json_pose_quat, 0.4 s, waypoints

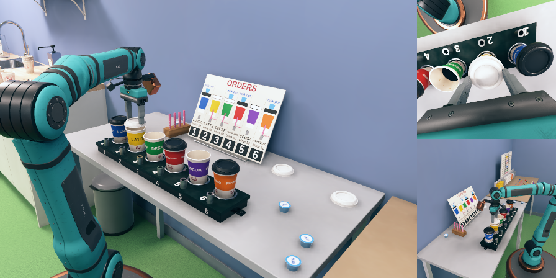R 273 335 169, 0 0 -100, -39 92 0, 69. Base. Camera 60 -871 572, 37 85 -37, 92 -39 2
{"arm": {"position": [0.273, 0.335, 0.169], "rotation": [0.001, -0.201, 0.980, 0.002], "gripper": 0.069}, "base": [0.000, 0.000, 0.000]}

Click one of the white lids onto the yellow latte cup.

{"arm": {"position": [0.273, 0.336, 0.162], "rotation": [0.001, -0.198, 0.980, -0.002], "gripper": 0.063}}
